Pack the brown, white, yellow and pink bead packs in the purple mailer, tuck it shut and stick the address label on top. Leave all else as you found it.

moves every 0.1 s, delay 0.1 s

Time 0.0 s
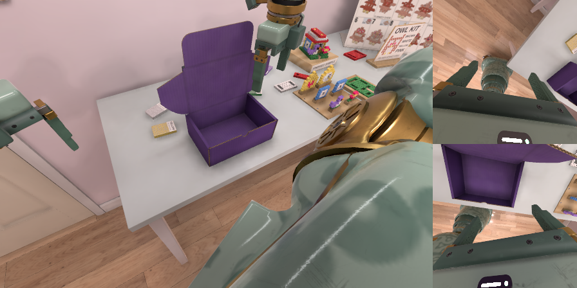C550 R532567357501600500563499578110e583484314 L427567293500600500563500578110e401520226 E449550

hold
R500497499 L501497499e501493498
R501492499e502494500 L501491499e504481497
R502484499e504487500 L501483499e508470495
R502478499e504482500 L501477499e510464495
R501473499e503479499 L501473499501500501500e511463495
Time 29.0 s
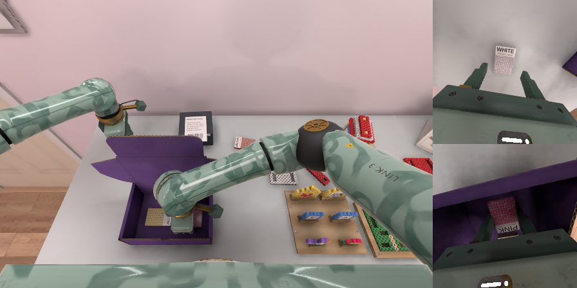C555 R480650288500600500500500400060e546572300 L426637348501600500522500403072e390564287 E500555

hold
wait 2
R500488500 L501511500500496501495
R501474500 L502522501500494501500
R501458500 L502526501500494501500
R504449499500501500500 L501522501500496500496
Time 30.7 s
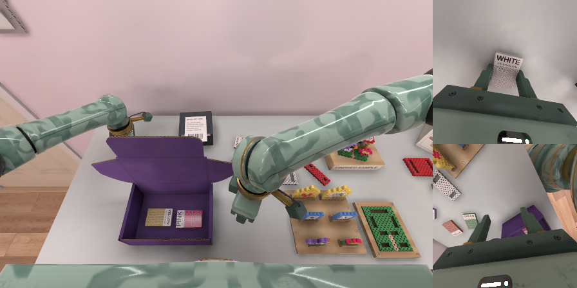C555 R521620289500600501452500412065e589547304 L426652348500600500531500405050e396571288 E500555

R536500537500546499500
R526500541500547499500
R517501544500547499500
R511501546501547500507
R507501546501547500500
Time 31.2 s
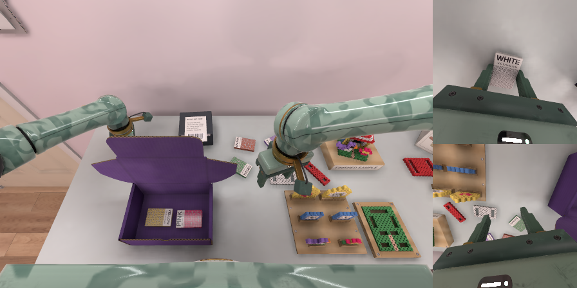C555 R538620308500600500403500477065e605543296 L426652348500600500531500405049e396571288 E500555

R504501546501547499500
R501502544501547499500
R498503543501547500500
R493504541501547500500
R488505540501546499500
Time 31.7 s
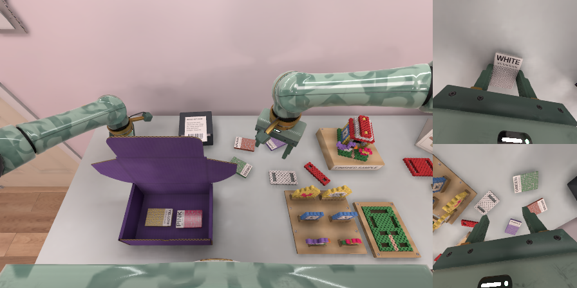C555 R540621332500600499420500559072e599542300 L426652348500600500531500405049e396571288 E500555

R481508537502547499500
R476511533502546500500
R475520528501544500500
R478528523501540500500
R485529513502529500500
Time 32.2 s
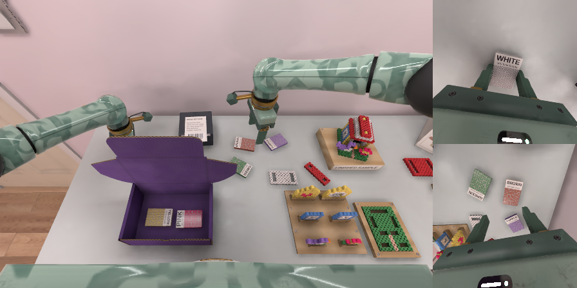C555 R530627351500600499492501600072e581545307 L426652348500600500531500405049e396571288 E500555

R493524505502516500500
R498514501501506500500 L500500499
hold
hold
R500500499
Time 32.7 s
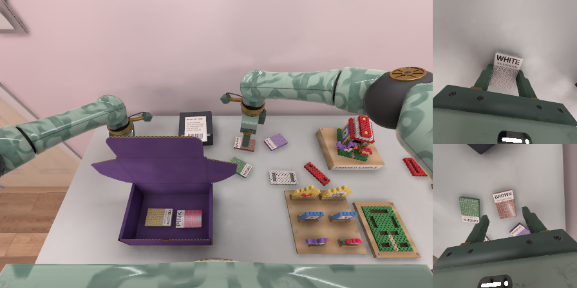C555 R526637355500600500521500598072e572552308 L426652348500600500531500405049e396571288 E500555

hold
hold
hold
R500500499
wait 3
R500499499 L500487500
L500474499
L498459497
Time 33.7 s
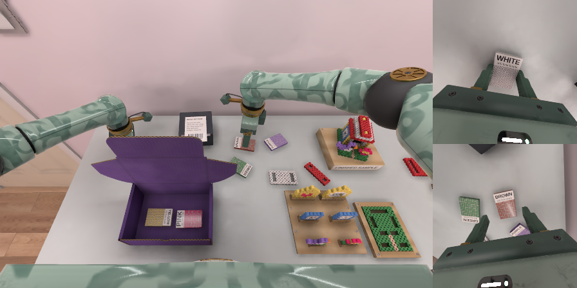C555 R526637354500600500521500598072e572552308 L426650348500600500531500405049e395570288 E500555

L495453492e479474496
L485459480499501499500
L475473467497503499500
L471488456497503498500
L472498451496502497500
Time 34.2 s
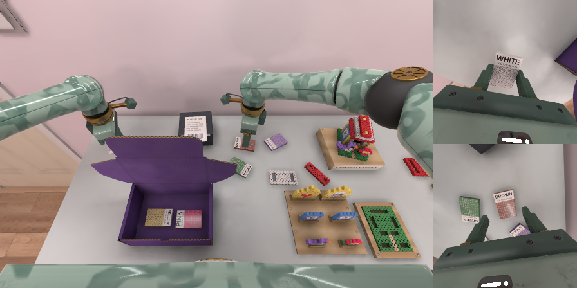C555 R526637354500600500521500598072e572552308 L420631340500600499529499404049e382559281 E500555

L477499447496502497500
L483496445496502497500
L488493443496501498500
L492491442496501497500
L499489442496502497500
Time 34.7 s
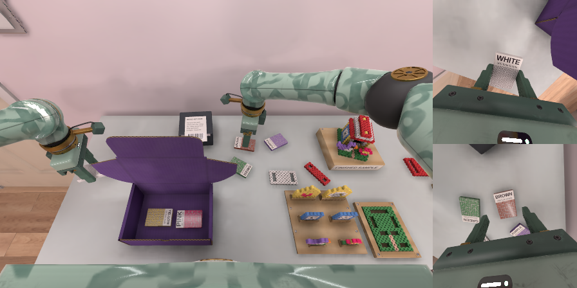C555 R526637354500600500521500598072e572552308 L409628313504600494526493404049e368551260 E500555

L507489444496502497500
L524491453498504498500
L539494465499506499500
L550497480501506500500
L556499492502506501500
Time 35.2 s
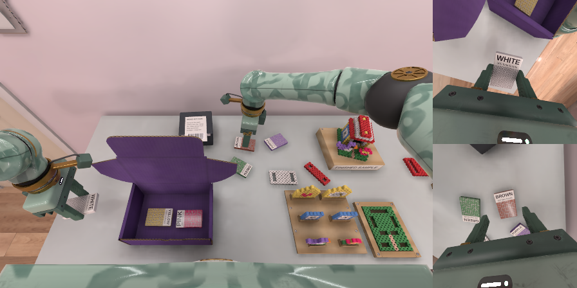C555 R526637354500600500521500598072e572552308 L417624288507599490520489403049e363545248 E500555

L558500499503507501500e521529548
Re499497501 L557501501503507501500e528529551
L555506502503507501500
L550514502504507501500
L536527503504506502500
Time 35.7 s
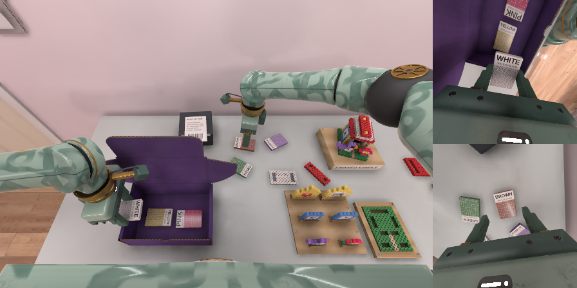C555 R526637354500600500521500598072e572551308 L446625286503600494508494401049e375560271 E500555

L520538503504505502500
L508540502503503501500
L501536502502502501500
L498528501502502501500
L499519500501501500500
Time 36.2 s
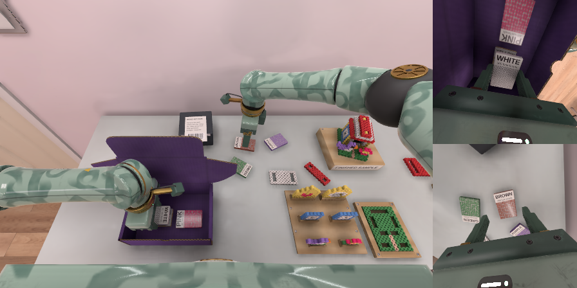C555 R526637354500600500521500598072e572551308 L457642288500600499500499400049e387574277 E500555

L500509500
L499502500500500500513
L499500500
hold
hold
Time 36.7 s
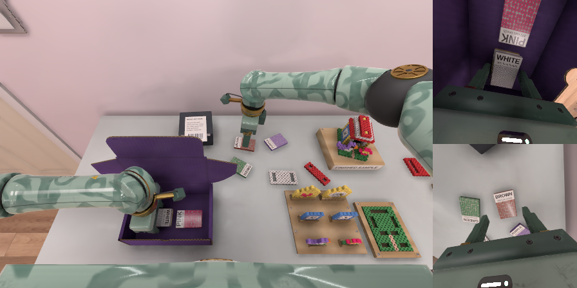C555 R526637354500600500521500598072e572551308 L457648288500600500499500400062e388576276 E500555

hold
hold
R500511501500501500495 L500487500
R500523502 L500473499
R499527502 L497459499500499500500
R499524502500500500496 L492453498499497500500
